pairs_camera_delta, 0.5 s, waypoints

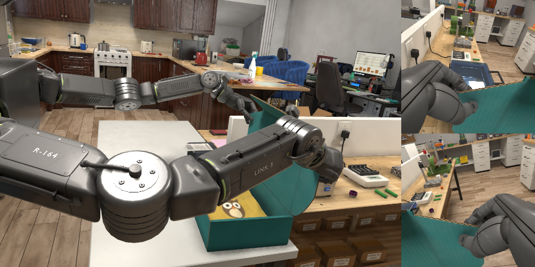R 264 73 695, 0 37 93, 99 11 -5, 0, tips 13 37 102, 18 46 104, 3 49 105, -11 52 102, -23 46 92. L 178 -50 1046, 34 85 -41, -85 9 -52, 0, tips 13 -37 102, 17 -46 104, 3 -49 104, -10 -52 102, -23 -47 92. Base. Camera 1302, 9 -95 -31

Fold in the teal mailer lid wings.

R: position x=-10 y=+0 z=-1 rotation rx=-0.8 ry=+8.1 rz=+2.7 thumb thumb_x=+2 thumb_y=+17 thumb_z=-8 index index_x=-1 index_y=-12 index_z=-5 middle middle_x=+1 middle_y=-7 middle_z=-3 ring ring_x=+0 ring_y=-5 ring_z=-2 little little_x=+0 little_y=-1 little_z=+0 | L: position x=-9 y=+1 z=-3 rotation rx=+0.8 ry=-7.8 rz=-2.6 thumb thumb_x=+3 thumb_y=-17 thumb_z=-9 index index_x=-1 index_y=+11 index_z=-4 middle middle_x=+1 middle_y=+6 middle_z=-3 ring ring_x=+1 ring_y=+4 ring_z=-2 little little_x=+0 little_y=+1 little_z=+0 | base forward=+0 left=+0 turn_left=+0.0
